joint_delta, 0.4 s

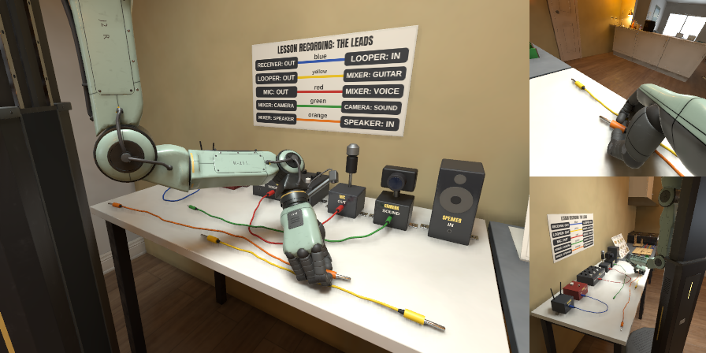R joints -11 -7 92 -43 -92 138, 444 -98 -2, 38 -19 -90, -45 -89 0, 3, tips 22 38 128, 24 69 130, 8 52 88, -14 48 79. Torso joints 741. Base. Camera 217 -553 375, 19 94 -30, 98 -20 -1

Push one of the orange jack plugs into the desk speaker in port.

R500496529500483483497t501507498i501493497m500500493r500500494 B500500500
